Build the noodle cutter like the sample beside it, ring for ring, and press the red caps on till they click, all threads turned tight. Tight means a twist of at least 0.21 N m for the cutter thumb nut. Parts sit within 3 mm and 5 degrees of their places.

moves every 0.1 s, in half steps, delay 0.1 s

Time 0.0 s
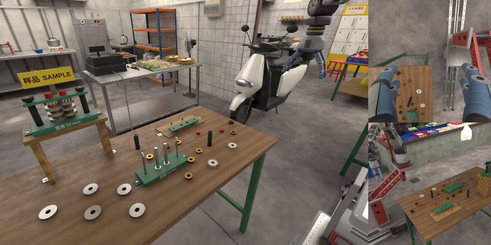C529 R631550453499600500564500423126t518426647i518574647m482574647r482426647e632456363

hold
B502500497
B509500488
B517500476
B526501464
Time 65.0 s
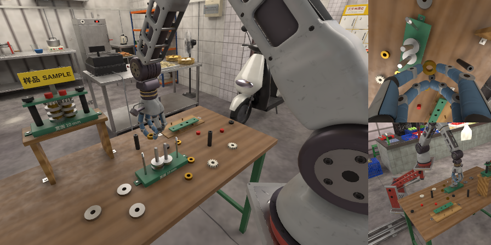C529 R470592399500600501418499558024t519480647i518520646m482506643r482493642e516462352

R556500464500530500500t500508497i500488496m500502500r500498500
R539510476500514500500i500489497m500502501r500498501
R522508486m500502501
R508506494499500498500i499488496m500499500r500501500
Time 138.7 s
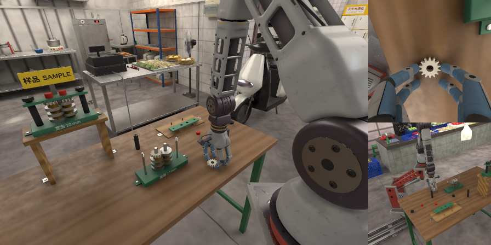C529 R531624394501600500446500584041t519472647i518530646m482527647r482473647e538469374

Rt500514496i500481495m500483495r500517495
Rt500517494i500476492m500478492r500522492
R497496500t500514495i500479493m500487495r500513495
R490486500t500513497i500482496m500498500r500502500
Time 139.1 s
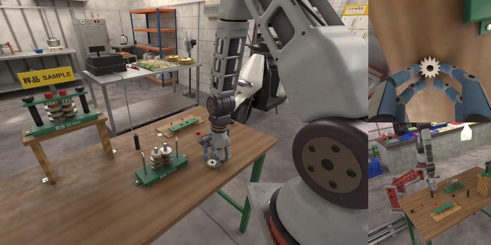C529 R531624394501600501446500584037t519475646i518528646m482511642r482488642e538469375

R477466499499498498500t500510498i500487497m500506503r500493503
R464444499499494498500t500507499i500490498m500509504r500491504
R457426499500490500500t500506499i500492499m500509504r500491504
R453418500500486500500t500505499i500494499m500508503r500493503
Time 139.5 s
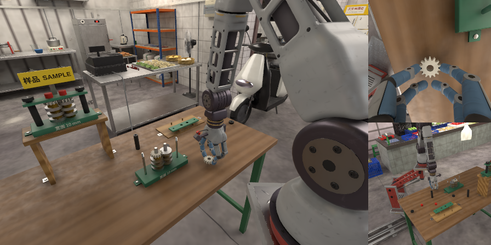C529 R527619393501600500445501584037t519475647i518528646m482511642r482488642e536464368

R449416498500482500500t500504499i500495499m500506501r500494501
R446416497500480500500t500503499i500495499
R439424498498478501500i500496499m500503500r500496500
R427434499498478501500m500503501r500497501
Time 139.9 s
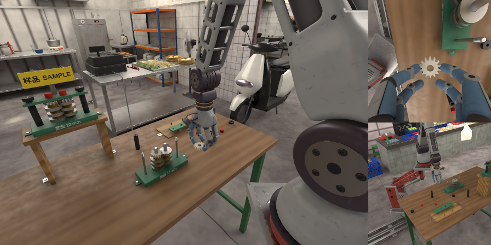C529 R515599393501600501434500575039t519474647i518529647m482520645r482479645e537454353

R416454497500480500500
R408478496500482500500t500504499i500493499m500499500r500502500
R409500498500486500500t500505499i500492499m500497499r500503499
R419514498500490500500
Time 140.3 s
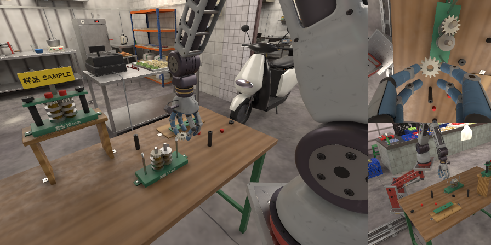C529 R498589392501600501423500564039t519474647i518529647m482523646r482477646e532451346

R439516498t500504499i500494499m500499500r500501500
R462514498i500495499m500501500r500499500
R482508499t500503499m500502500r500498500
R491504502500500503500i500496499
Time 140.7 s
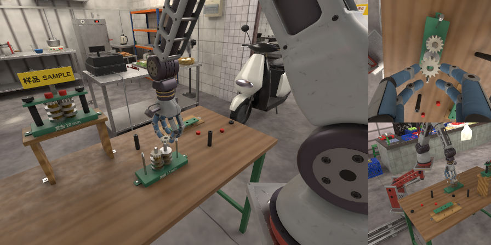C529 R484591392502600501421501561039t519474647i518529647m482520645r482479646e524456347

Rm500502501r500498501
R500500500t500505499i500493498m500499500r500501500
Ri500492498m500498500r500502500
hold
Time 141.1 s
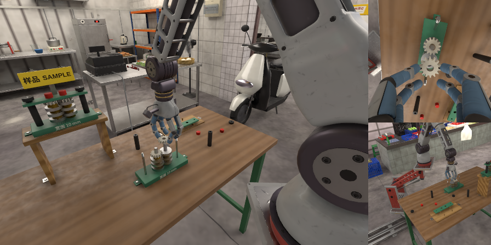C529 R483592392500600500421500561039t519474647i518529647m482522646r482477646e523456348

Ri500493499
hold
Ri500494499
R502504499t500503499i500495499m500502500r500498500
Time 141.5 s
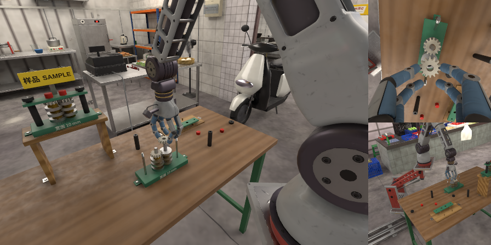C529 R483592392500600500421500561039t519474647i518529647m482520646r482479646e523456348

R503508498i500496499
R503510498m500503500r500498500
R502508499t500504499i500495499m500500501r500500501
R500510500t500505499i500492499m500498500r500502500
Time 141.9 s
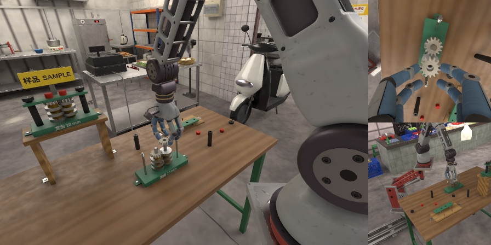C529 R483593391500600500421500561039t519474647i518529647m482523646r482477646e523456348

R500512500
R500516500m500498499r500502499
R500520500500498500500i500493498
R500524500
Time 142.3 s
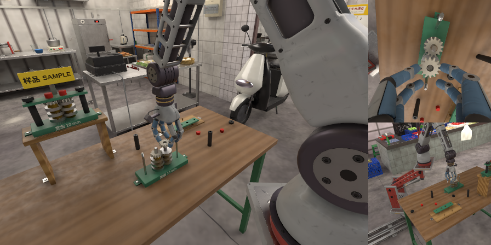C529 R483596391500600501421500561039t519474647i518529647m482520645r482479646e522458349

R500522500t500504499i500495498m500501500r500499500
R500516500t500503500i500495499m500502501r500498501
R500512500r500497501
R500510500r500499500
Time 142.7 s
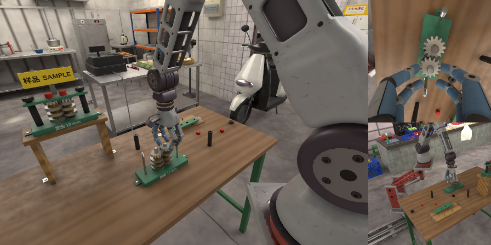C529 R483600391501600500420500560039t519474647i518529646m482521646r482479646e520460352

R500510500t500503499m500501500r500499500
R500508500i500496499m500501500
R500506500r500499500
R500504500m500501500
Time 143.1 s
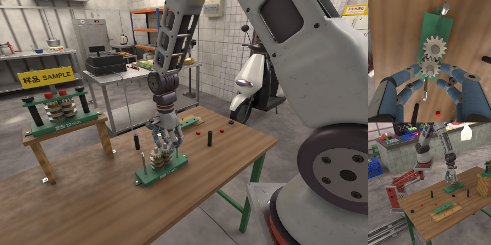C529 R483603391501600500420500560039t519474647i518529647m482522646r482477646e519461353

hold
Ri500495499m500499500r500501500
Rt500504499i500493499m500498499r500502500
Rt500505499m500497499r500503499
Rt500502500i500496500m500499500r500501500
Rt500499500i500501500m500502501r500498500
hold
Rt500499500i500501500m500503501r500497501
Rt500499500i500501500m500503500r500498500
Rt500498500i500502500r500497500
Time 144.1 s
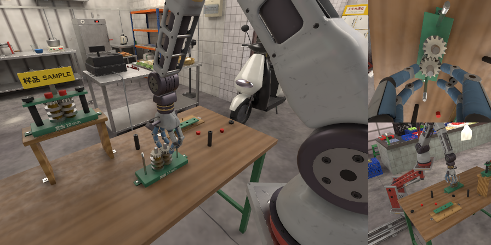C529 R483603391501600500420500560042t519473647i518530647m482524647r482476646e518462353

Rt500495500i500505500m500506500r500494500
Rt500492499i500508500m500510500r500490500
Rt500491499i500510500m500512500r500488500
Rt500491500i500510500m500512500r500489501
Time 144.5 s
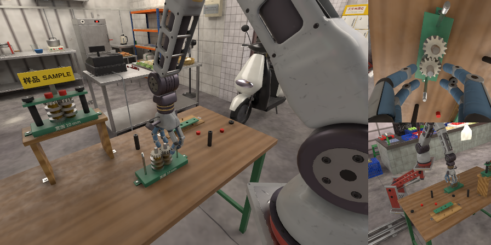C529 R483603391501600500420500560055t519466647i518536647m482531646r482468646e518462353

Ri500506500
Ri500502500m500504500r500496500
Ri500499500
Ri500498500
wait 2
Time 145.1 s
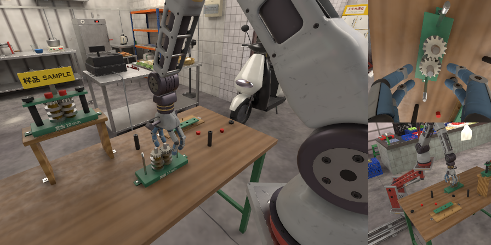C529 R483603391501600500420500560068t519459647i518542647m482540646r482459646e518462353

R500486500t500504500i500497500m500496500r500504500
R500470500t500505500i500495500m500495500r500505500
R506456505t500505500i500495500m500495500r500505500
R517454513t500504500i500495500m500496500r500504500
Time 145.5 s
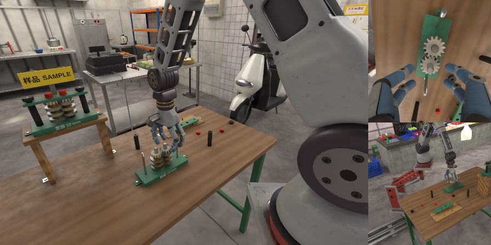C529 R483599391500600500420500560060t519463647i518539647m482537647r482463646e520460351

R540468530500504500500t500503499i500496499m500496499r500504499
R564490547500508500500t500509498i500488498m500488498r500512498
R580506558500510500500t500501500i500499500m500499500r500501500
R584512560499512498500m500503501
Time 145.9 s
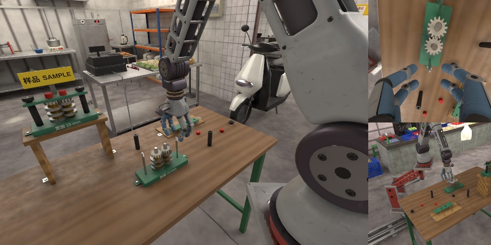C529 R494593399500600500423500563045t519470646i518530646m482529645r482471645e527456351

R585518562500516497500t500496501r500495501
R585520564502518499500
R585522564500516500500
R584522560500514500500
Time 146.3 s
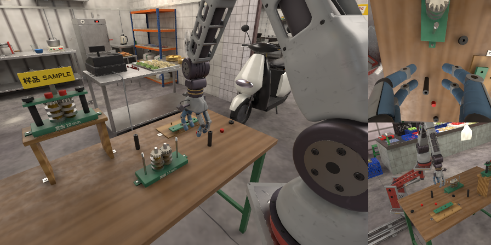C529 R512597413500600500431500572052t519466647i518534646m482534647r482466646e535459360

R576520556502512499500
R566520549502508499500
R546514533
R529508519
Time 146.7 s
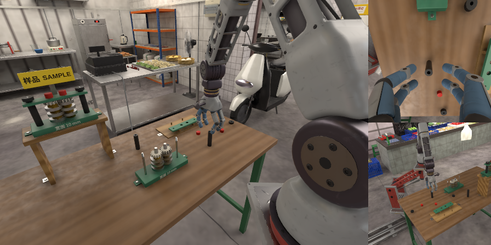C529 R528602424500600500436500577052t519466647i518534646m482534647r482466646e543463369

R513504511
hold
hold
hold
hold
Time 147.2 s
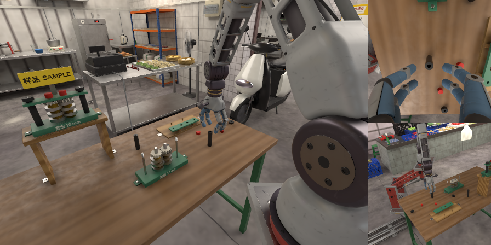C529 R530602426501600500436500577052t519466647i518534646m482534647r482466646e545464371

R504508502t500504500i500497500m500497500r500503500
R506516505t500505500i500495500m500495500r500505500
R504528505t500505500m500495500
R501536502t500506500i500495500m500495500r500505500
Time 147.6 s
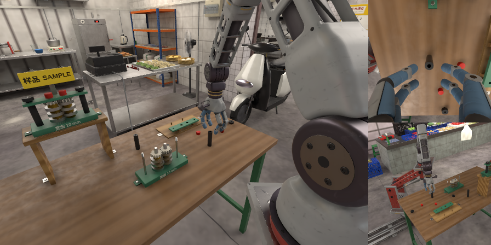C529 R531605427501600500436500577045t519470647i518531647m482531647r482469646e546466373

R500540500i500495500m500495500r500505500
R500536500t500504499i500495499m500495499r500505499
R500528500t500509497i500488497m500487497r500512497
R500520500t500499500i500499500m500499500r500501500
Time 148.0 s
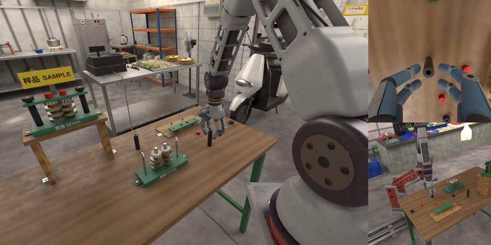C529 R531612427501600500436500577035t519475647i518526646m482526646r482474646e544470377

R500510500t500497501m500503501
Rr500495502
hold
hold
Rt500503500i500497500m500497500r500503500
